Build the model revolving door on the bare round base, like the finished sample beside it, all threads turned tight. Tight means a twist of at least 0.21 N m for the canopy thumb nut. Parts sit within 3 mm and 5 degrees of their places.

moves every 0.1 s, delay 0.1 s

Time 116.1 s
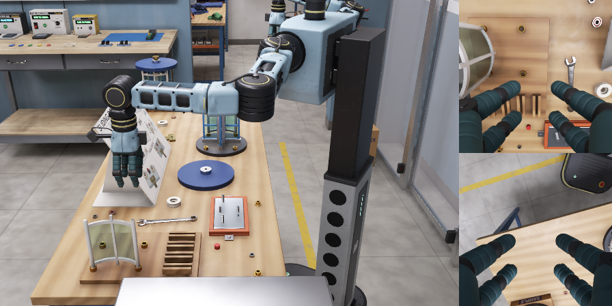C526 R547609738498600499473499404040t519472631i519528631m481528631r481471631e619578724 L434638497499600501500499600030t519523631i519477631m481477631r481523631e511585495

L484507436
L488514452499500500500
L493519470
L498517486
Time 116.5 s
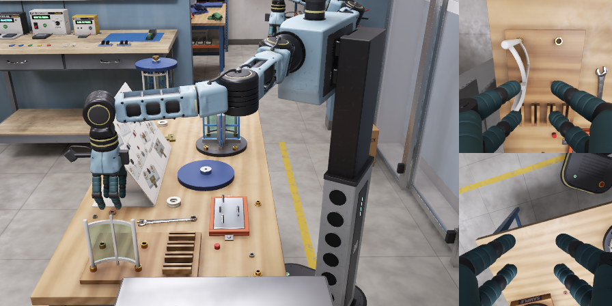C526 R547609738498600499473499404040t519472631i519528631m481528631r481471631e619578724 L428641477500600501500499600030t519523631i519477631m481477631r481523631e501582498

hold
L502502498499500500500
hold
L501499500
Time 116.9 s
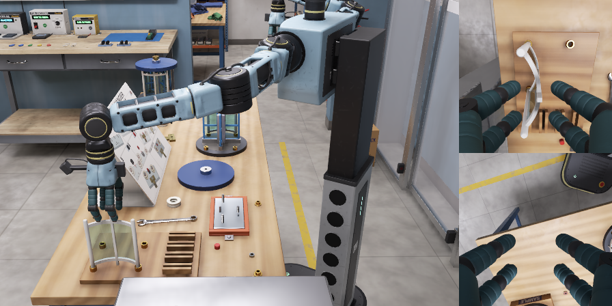C526 R547609738498600499473499404040t519472631i519528631m481528631r481471631e619578724 L427645473500600500500500600030t519523631i519477631m481477631r481523631e498582499

hold
L501504501t500496500i500505500m500504500r500495500
L501511501
L502517501t500496500m500504500r500495500
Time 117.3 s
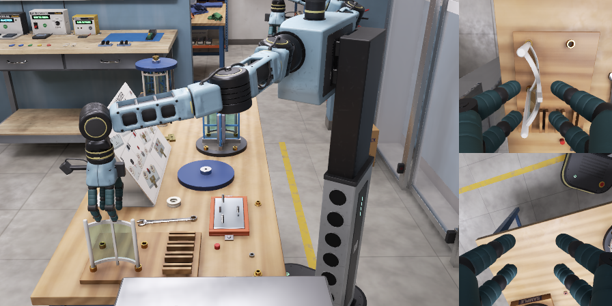C526 R547609738498600499473499404040t519472631i519528631m481528631r481471631e619578724 L427645473500600500500500600028t519522631i519478631m481478631r481522631e498582500

L502519501t500496500i500505500m500504500r500495500
L502515500t500496500i500505500m500504500r500495500
L501508500t500496500m500504500r500495500
Lt500496500i500505500m500504500r500495500
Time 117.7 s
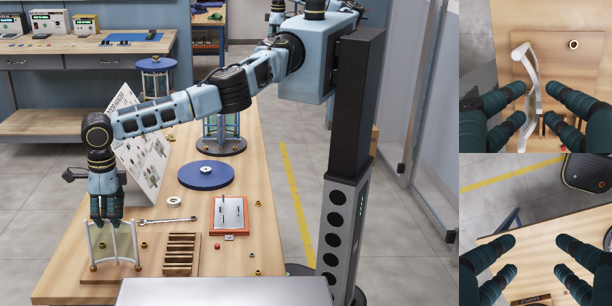C526 R547609738498600499473499404040t519472631i519528631m481528631r481471631e619578724 L427651473500600500500500600017t519517631i519484631m481483631r481516631e497582500

L501500500t500496500i500505500m500504500r500495500
Lt500496500i500505500m500504500r500495500
Lt500496500i500505500m500504500r500495500
Lt500496500i500505500m500504500r500497500
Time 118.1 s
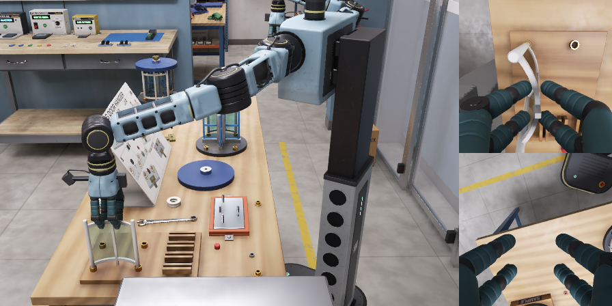C526 R547609738498600499473499404040t519472631i519528631m481528631r481471631e619578724 L427652473500600500500500600007t519512631i519489631m481487631r481511631e497582500

Lt500496500i500499500m500504500r500500499
Lt500499500i500502499m500499500r500498499
Lt500493497i500514494m500510496r500486494
L501491500t500488493i500524487m500520489r500477488
